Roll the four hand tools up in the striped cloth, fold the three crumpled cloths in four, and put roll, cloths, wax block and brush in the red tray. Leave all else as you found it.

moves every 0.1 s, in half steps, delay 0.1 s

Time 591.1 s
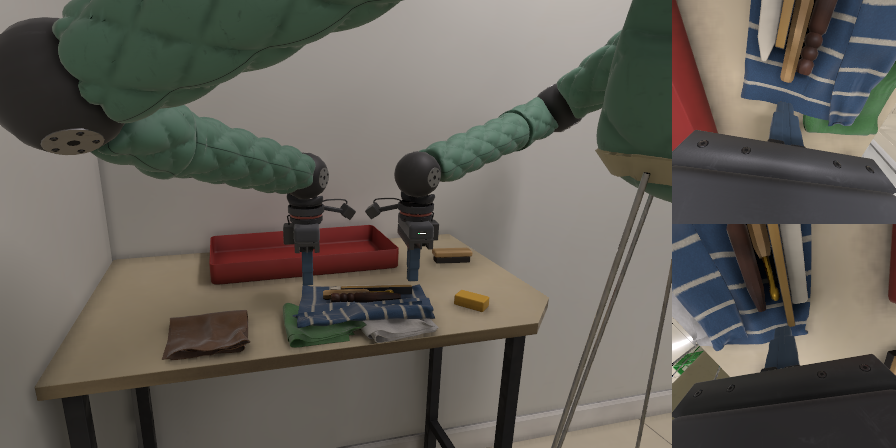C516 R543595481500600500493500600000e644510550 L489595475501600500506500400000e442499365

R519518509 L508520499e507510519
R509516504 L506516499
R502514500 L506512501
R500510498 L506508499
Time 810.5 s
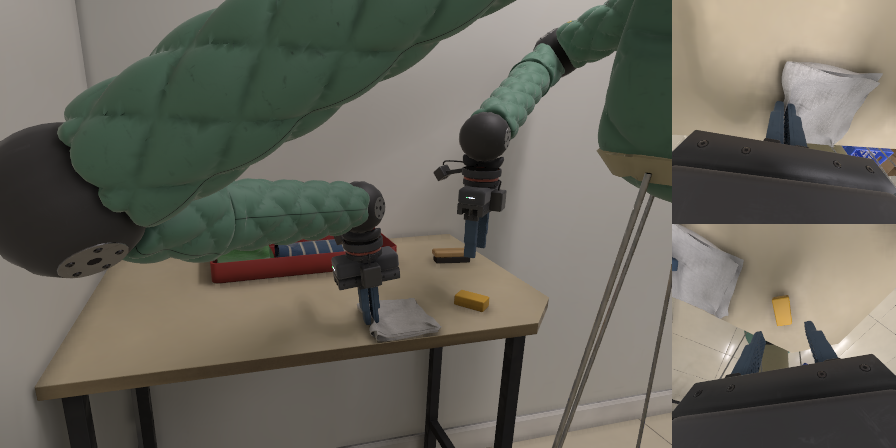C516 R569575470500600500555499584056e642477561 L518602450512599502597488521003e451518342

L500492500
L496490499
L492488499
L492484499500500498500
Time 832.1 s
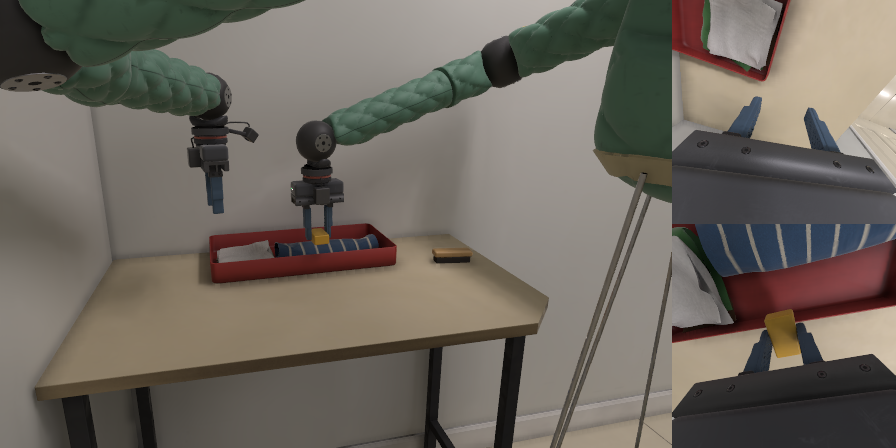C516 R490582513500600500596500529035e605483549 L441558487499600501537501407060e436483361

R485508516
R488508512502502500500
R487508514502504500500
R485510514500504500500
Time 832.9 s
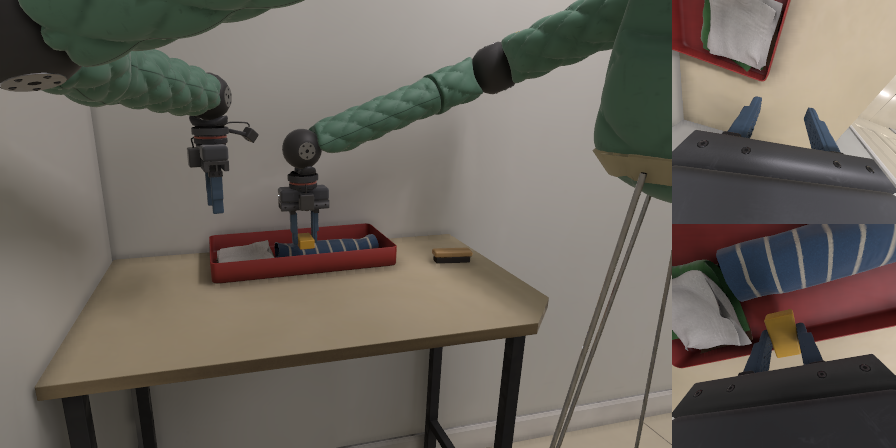C516 R483587519501600500597499525035e600486546 L441558487499600501537501407060e436483361

hold
R502496500
hold
hold
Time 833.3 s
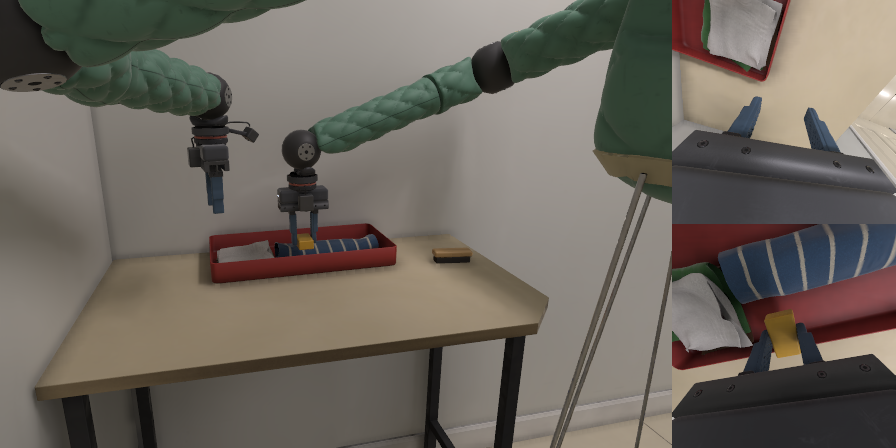C516 R483587519500600500597499525035e599486545 L441558487499600501537501407060e436483361

R502504498
R502514498
R504518501
R504518501
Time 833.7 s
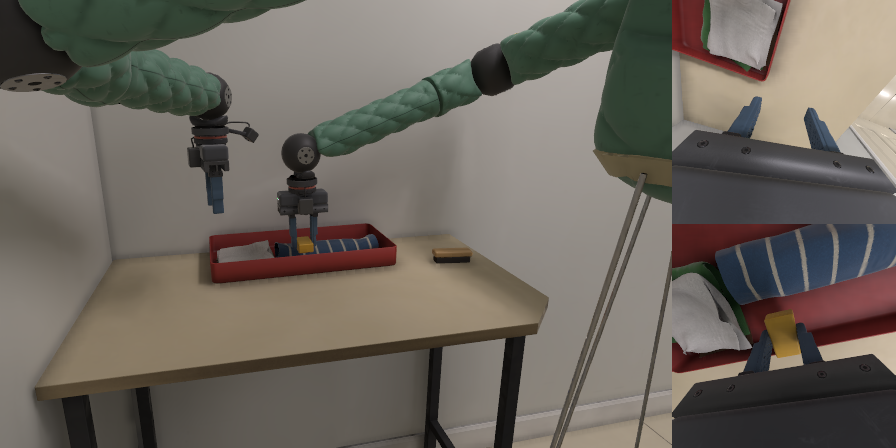C516 R483589519501600500597499525035e599487545 L441558487499600501537501407060e436483361

R502518498
R502518498
R502518500
R502518500
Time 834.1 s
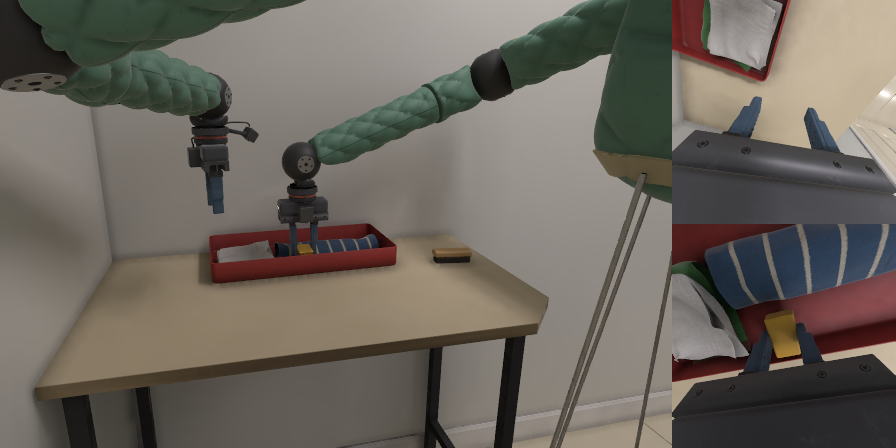C516 R483595520501600500597499525035e598491543 L441558487499600501537501407060e436483361

R502516500
R504516499e482516485
R504512499e484510487
R502504500
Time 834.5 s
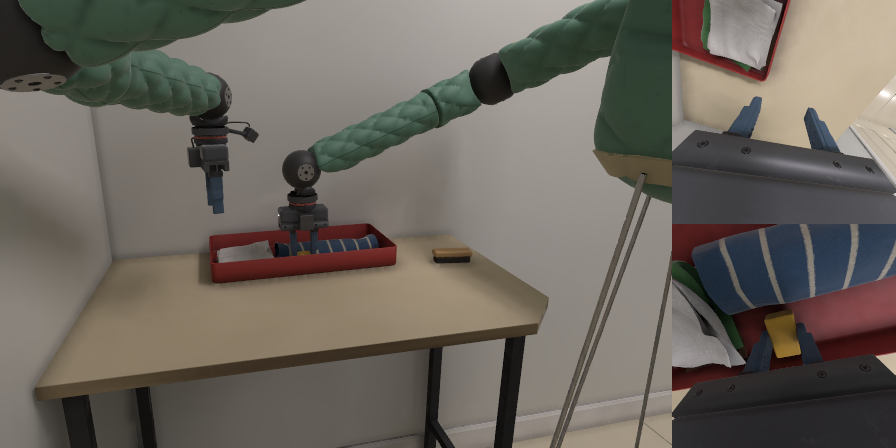C516 R483599520500600500597500525035e598492542 L441558487499600501537501407060e436483361

R502502500
R502502498
R504502499
R504502499
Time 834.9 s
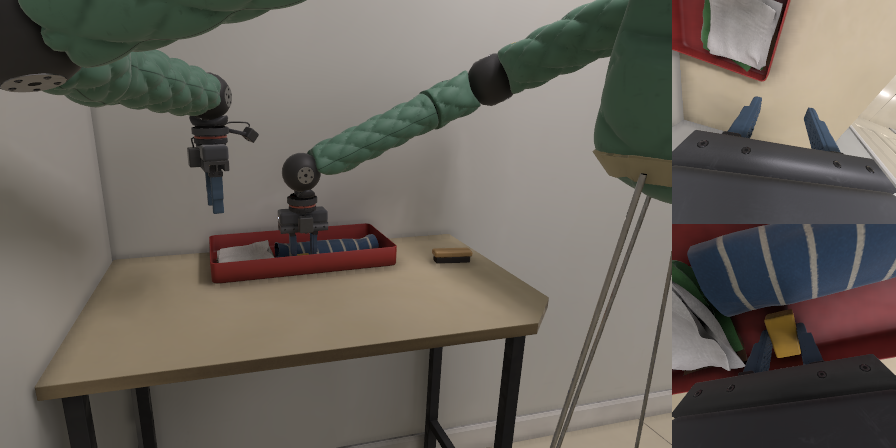C516 R483600520500600500597499525035e597493542 L441558487499600501537501407060e436483361

hold
R502498500500502500508
hold
R504496501500500500514
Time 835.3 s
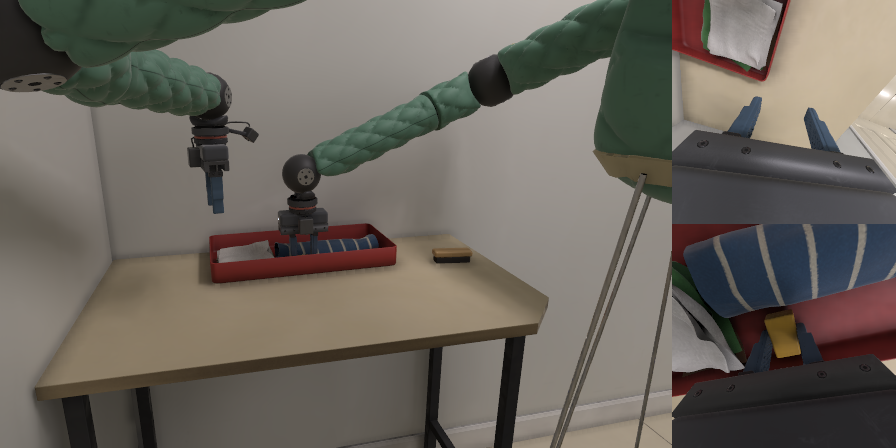C516 R483600520501600500597499524035e597493542 L441558487499600501537501407060e436483361

hold
hold
R502498498
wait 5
R504494501
hold
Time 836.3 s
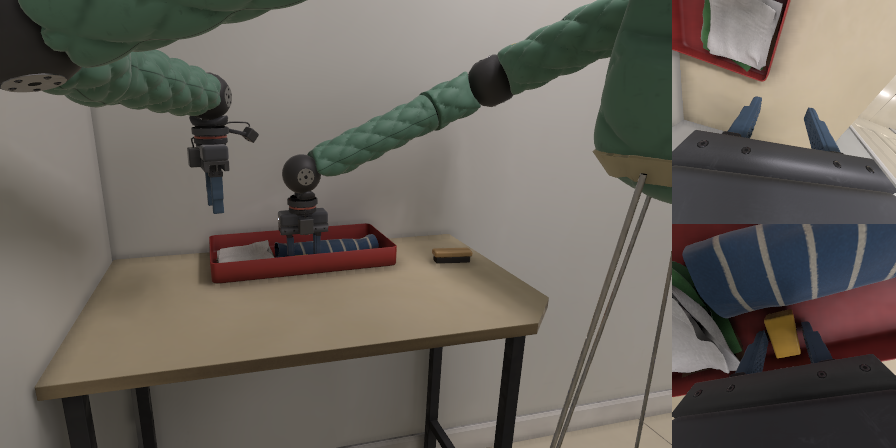C516 R483600520501600500597499524049e597493542 L441558487499600501537501407060e436483361

hold
hold
R502492498
R502484498
R502476498
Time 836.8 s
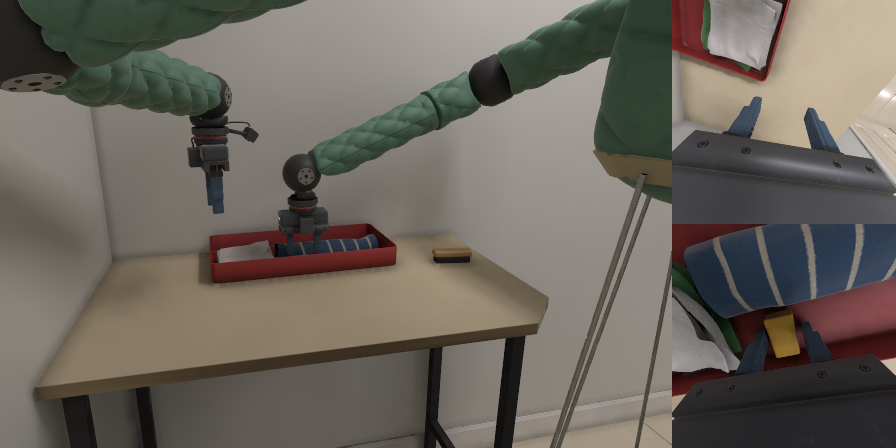C516 R483599520501600500597499524049e598493542 L441558487499600501537501407060e436483361

R504472499
R504472499
R504470499500500502503
R506470499500498502500
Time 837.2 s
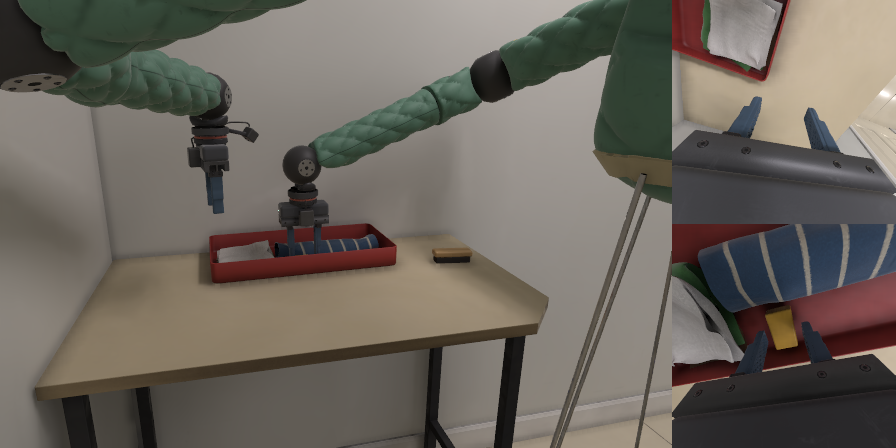C516 R483594519500600500597499524049e599490544 L441558487499600501537501407060e436483361

R512470500500496500500
R518470501500494500500e499488504
R522472500500492500500e503484507
R524472500500490500500e505492505
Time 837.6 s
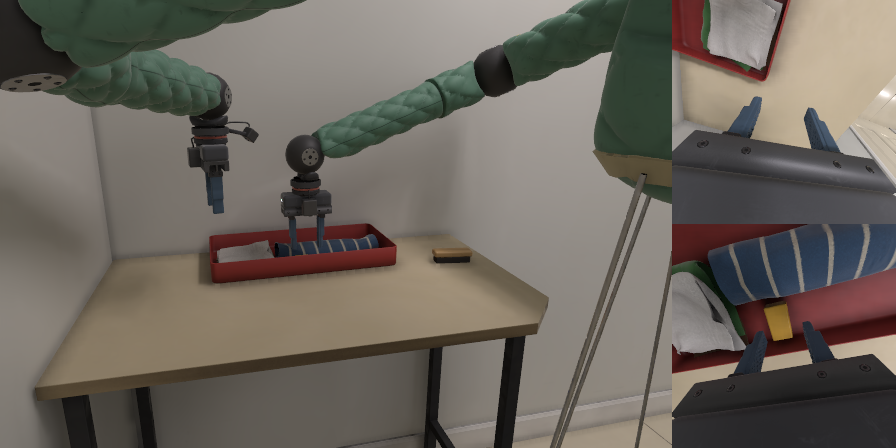C516 R486588520500600500596500527052e602486547 L441558487499600501537501407060e436483361

R524472502500490500500e509494506
R524472502500492500500
R526474501500492500500
R532476502500488500500
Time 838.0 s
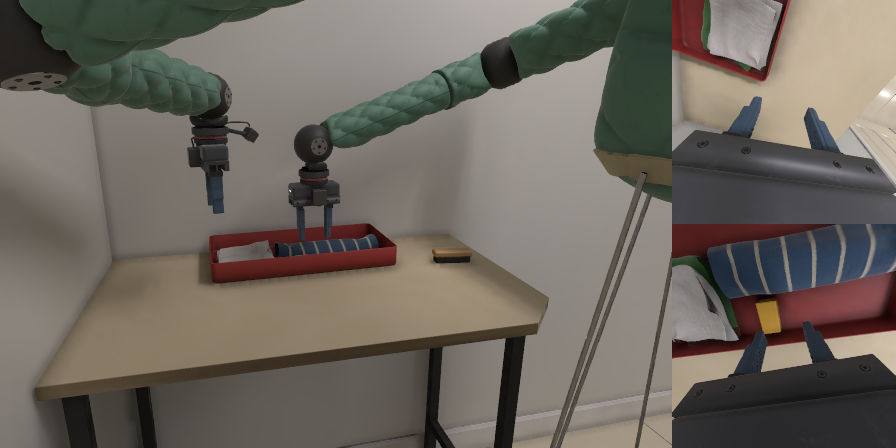C516 R491583520500600501594500534052e607482550 L441558487499600501537501407060e436483361

R538482505500484500503
R546488504500480500500
R554492506500478500500
R556494506498476500500e532490514
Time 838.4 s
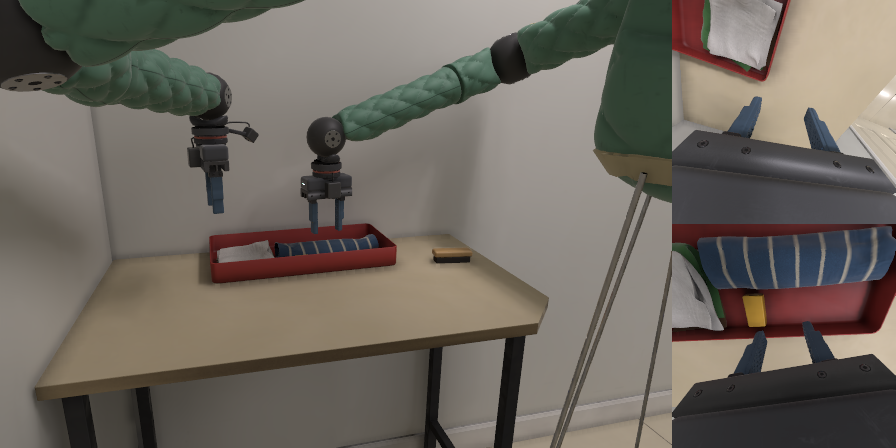C516 R499580521500600501589500546055e616480554 L441558487499600501537501407060e436483361

R555496508498476498500e528492511
R555494508500476498500e534494512
R556494504500476500500
R556494506500476500500
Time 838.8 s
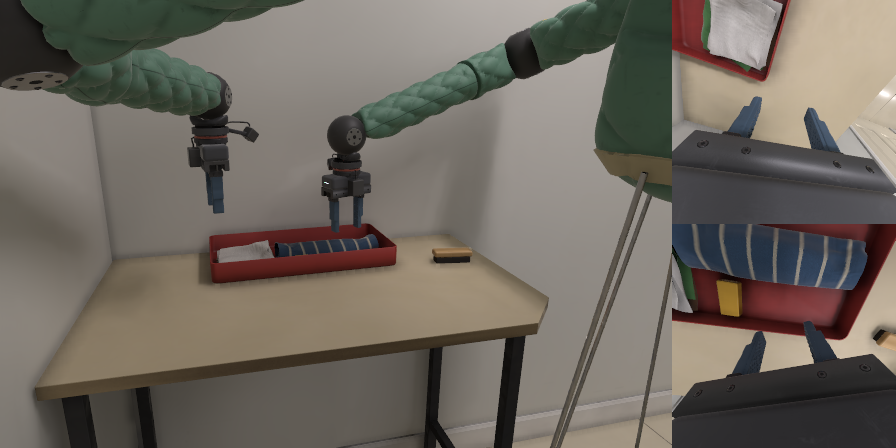C516 R511579523500600500578500562055e626477558 L441558487499600501537501407060e436483361

R555496508500476500500
R555496508500478500500
R556494506500478500500e533492508
R556494506500476500500e533488508
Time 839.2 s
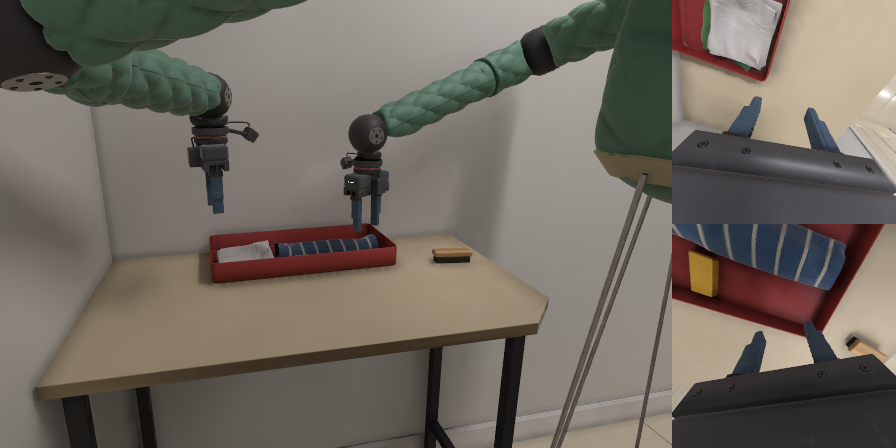C516 R523579524500600500566500575055e636474561 L441558487499600501537501407060e436483361

R556496506500476500500
R556496506500476500500
R556494506500476500500
R553498508500478498500
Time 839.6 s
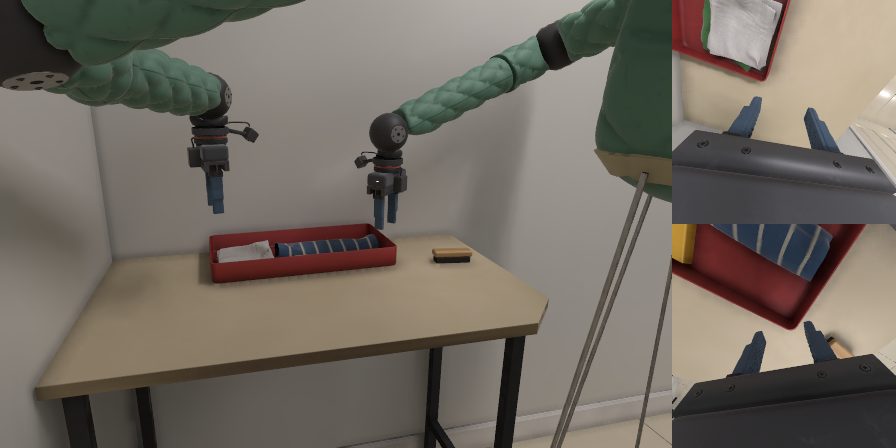C516 R535578526499600501551500586055e647471563 L441558487499600501537501407060e436483361

R550502507500480498500
R544504504500480500500
R540508503500482500500e520498502
R538510505500482500500e516498501
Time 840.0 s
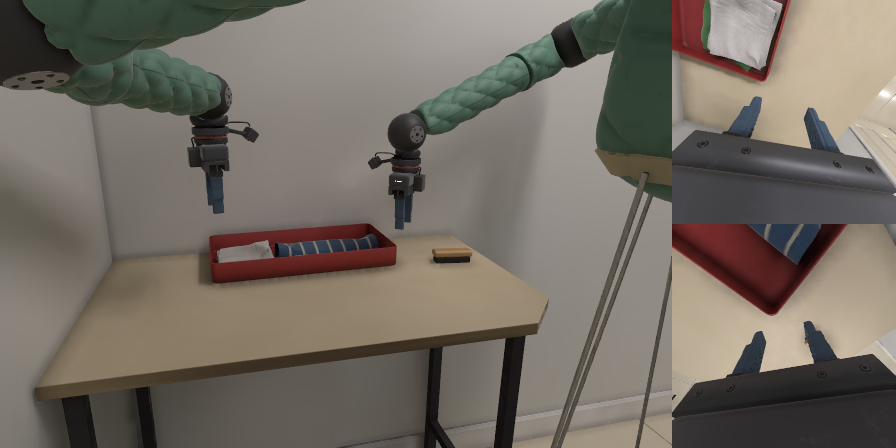C516 R545579527500600501537500593055e655470564 L441558487499600501537501407060e436483361

R538510505500482500500e520504500
R540510503498484500500e520504500
R540510503500484500500
R540508505500482500500
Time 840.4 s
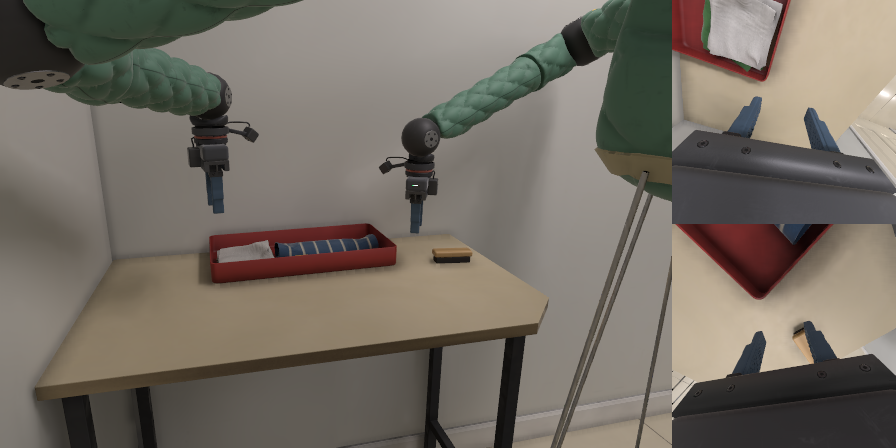C516 R553582528500600500524500597055e661469564 L441558487499600501537501407060e436483361

R538508503500482500500
R540510505500482500500
R538510505500482500500
R538510503500484500500
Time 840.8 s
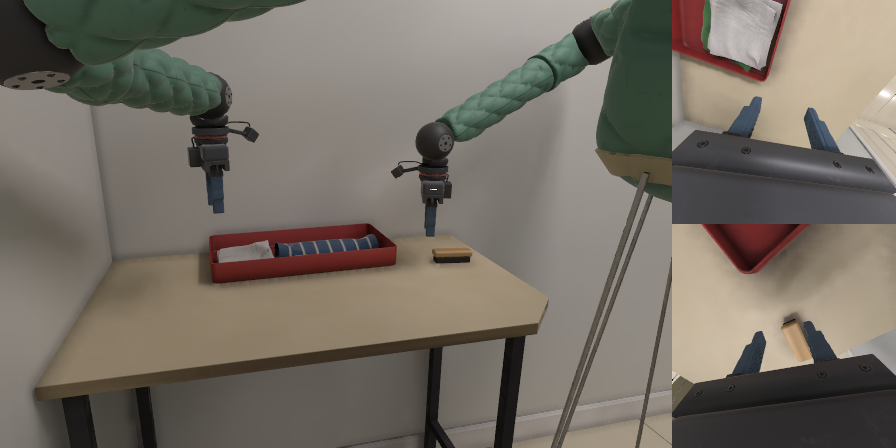C516 R561584530500600500510500599055e669469564 L441557487499600501537501407060e436483361

R540510503500484500500
R538510503500482500500e516498499
R538508505500482500500e510492500
R530506503500486500500e510496500
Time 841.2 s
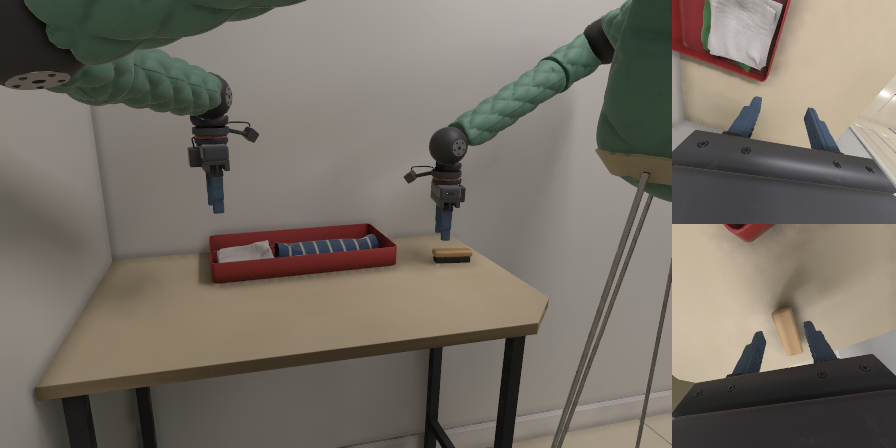C516 R569587531499600500497500600055e675468563 L441557487499600501537501407060e436483361

R522504502500490500500
R513502498
hold
hold
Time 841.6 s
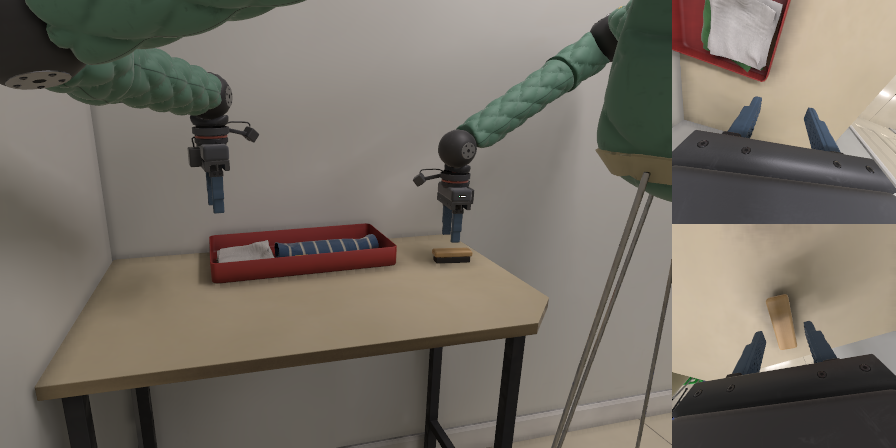C516 R573588531499600500491500600055e677468563 L441557487499600501537501407060e436483361

hold
R502496498
R502498498
R502510498
R503522496500500500497
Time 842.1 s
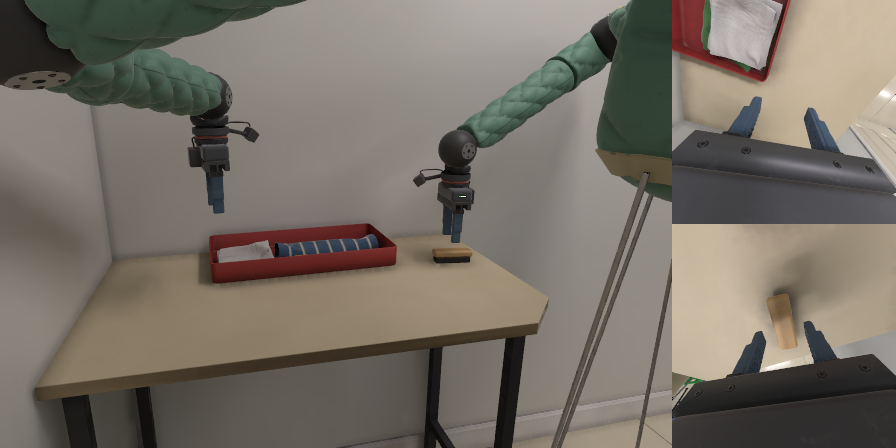C516 R573589531500600500491500600055e677468563 L441557487499600501537501407060e436483361

R503526496
R502526498500502500500
R502526498
R503524496502502500496
